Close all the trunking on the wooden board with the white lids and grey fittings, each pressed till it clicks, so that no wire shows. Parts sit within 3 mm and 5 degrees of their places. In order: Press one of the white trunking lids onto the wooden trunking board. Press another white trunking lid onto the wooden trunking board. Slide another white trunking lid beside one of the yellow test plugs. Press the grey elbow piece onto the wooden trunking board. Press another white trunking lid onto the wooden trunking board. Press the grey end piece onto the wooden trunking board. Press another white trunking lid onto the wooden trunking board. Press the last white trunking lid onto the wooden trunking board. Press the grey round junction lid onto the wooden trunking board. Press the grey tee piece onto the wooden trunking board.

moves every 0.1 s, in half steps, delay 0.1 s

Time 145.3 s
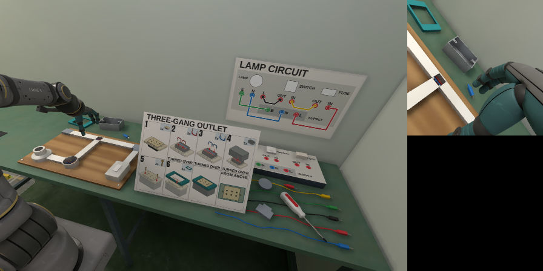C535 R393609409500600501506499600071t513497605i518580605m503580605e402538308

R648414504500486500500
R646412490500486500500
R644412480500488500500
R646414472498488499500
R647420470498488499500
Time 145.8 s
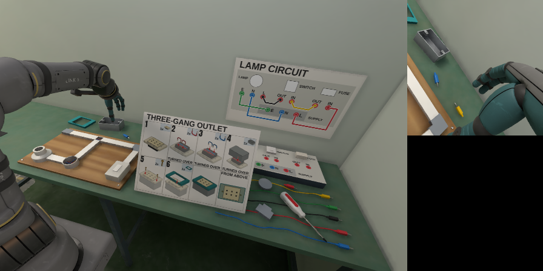C535 R423592409500600501496499600071t513497605i518581605m503581605e414537305

R649424470498488499500
R651432470500488500500
R654440474500488500500
R653450476500488500500
R645460479498488499500
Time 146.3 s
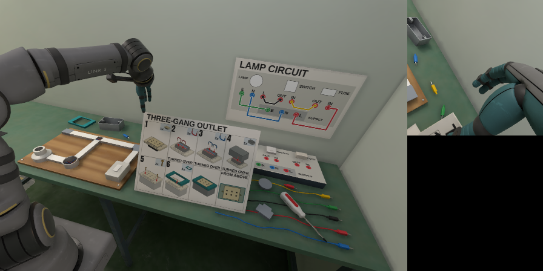C535 R454577402500600501488499599071t513497605i518581605m503581605e410539315

R622472480
R590482485500494500500
R555490489500496500500
hold
hold
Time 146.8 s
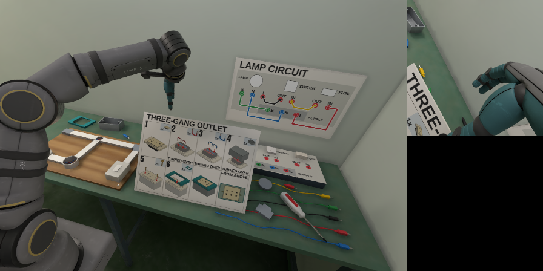C535 R474571399500600500483500599071t513497605i518581605m503581605e420546330

hold
hold
hold
B501494500
B502484500
B503473500
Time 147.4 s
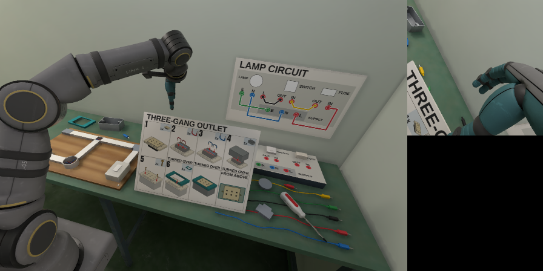C535 R476571399501600500483500598071t513497605i518581605m503581605e422546330

B503462500
B504453500
B506445500
B507439500
R504500502 B507435500
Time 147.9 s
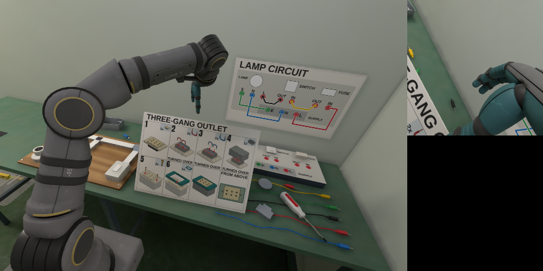C535 R500571396500600500483500599071t513497605i518581605m503581605e443546328

B506433500
B506434500
B507437500
B507441500
B505447500
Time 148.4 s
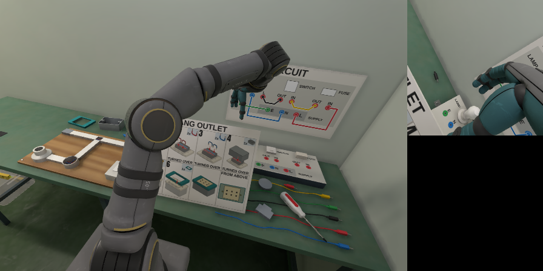C535 R535571391500600500483500599071t513497605i518581605m503581605e478546323

B504455500
B503465500
B503476500
B502488499
hold
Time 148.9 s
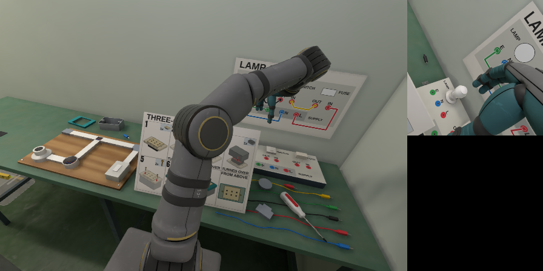C535 R555571389500600500483500599071t513497605i518581605m503581605e500546320

hold
hold
hold
hold
hold
R509526496500492500500
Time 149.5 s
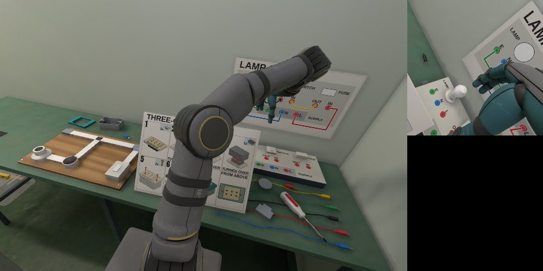C535 R554571389500600500483500599071t513497605i518581605m503581605e501546320

R521556490500482500500
R536600482500468500500
R547632477502458501500
R555654471502450501500
R558662469502448501500e565556544
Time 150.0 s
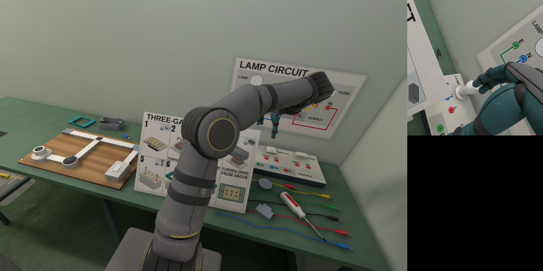C535 R560588386500600500465500594071t513497605i518581605m503581605e504548322

R558664469502446501500e574570548
R557666470502448501500
R552664472502454501500
R544656475500460500500
R529630483500474500500
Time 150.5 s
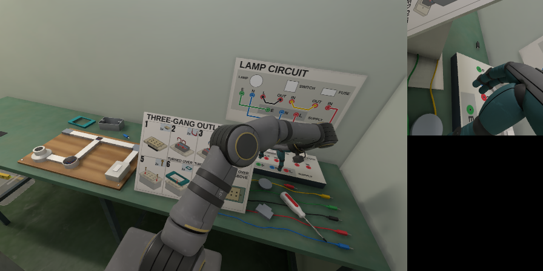C535 R572622380499600501434499575071t513497605i518581605m503581605e519562331

R513598491500486500500
R504560497
hold
hold
hold
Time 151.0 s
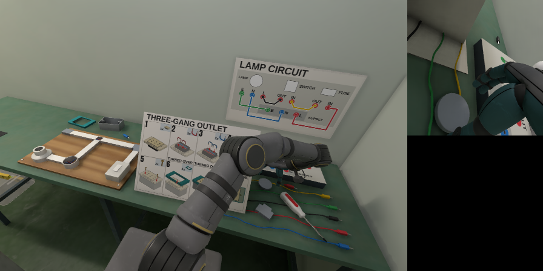C535 R574638378499600501428498569071t513497605i518581605m503581605e526571333

hold
R499514502t500502500i500497500m500497500
R496530503m500499500e497514510
R496542503t500512501i499491501m500496500
R497542501t500503500i500499500m500498500
R500534500t500509500i500494500m500496500
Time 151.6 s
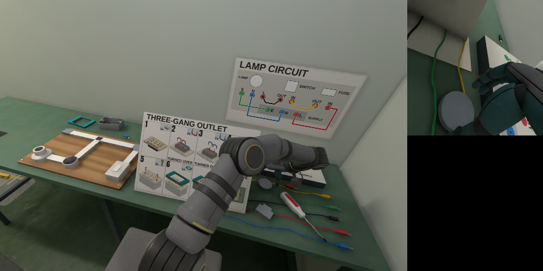C535 R574642379499600501428498569064t513501605i518577605m503579605e526573335

R500526500t500497499i500503499m501500500
Ri500502500
Rm500501500
hold
hold
